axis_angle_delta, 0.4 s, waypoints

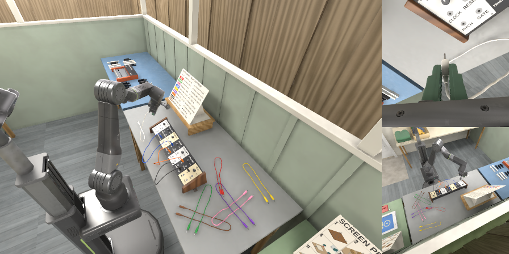R 457 423 205, -5 42 -90, -65 -70 -29, 10. Base. Camera 164 -660 1012, 37 66 -65, 88 -47 2

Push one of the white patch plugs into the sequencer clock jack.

position: 1.8 -0.9 -6.5; rotation: -0.85 0.52 0.00 1.7; gripper: 0.0
base: 0.0 0.0 0.0
